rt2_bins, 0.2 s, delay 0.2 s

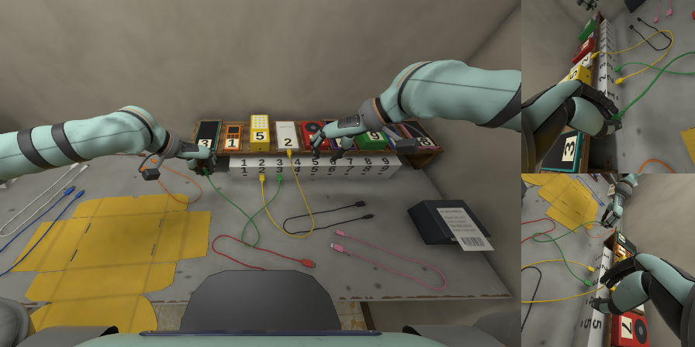R 410 -161 218, 1 0 -100, 34 94 0, 27, tips 12 19 105, 20 59 106, 5 59 105. L 419 154 140, 0 0 -100, -45 89 0, 8, tips 13 -28 104, 20 -48 105, 5 -48 105. Base. Head 0 48. Camera 122 0 536, 59 0 -81, 0 -100 0

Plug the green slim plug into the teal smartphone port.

0 128 128 128 128 128 128 171 128 128 128 128 128 128 128 128 128 131 134 135 128 128 99 255 128 128 128 128 128 128 128 128 128 128 128 128 128 128
